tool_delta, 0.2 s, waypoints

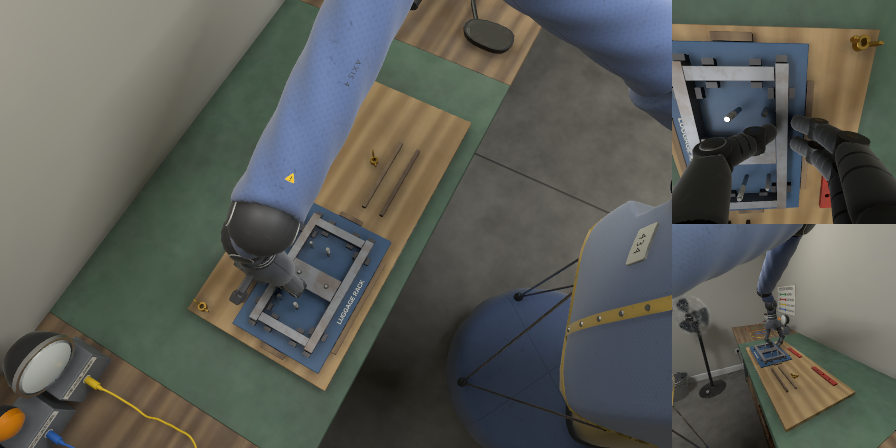R -165 937 267, -3 100 5, -84 -5 54, 17, tips 0 -21 176, 15 18 178, -15 19 178. Base. Camera 992, -5 93 37, 100 5 0

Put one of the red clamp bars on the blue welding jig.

R481505461496501517501t500500500i500502500m500500500 B500500500
